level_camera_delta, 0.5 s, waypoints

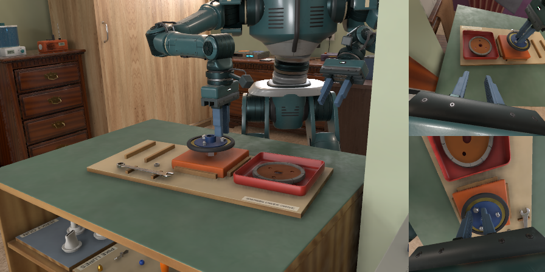R 33 293 992, 1 100 0, -54 0 -84, 20. L 321 238 1045, -50 70 -51, -70 1 71, 36. Base. Camera 396, -1 30 96, 100 4 0

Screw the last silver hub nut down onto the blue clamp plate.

R365494498500440500502 L500500500 B500500500
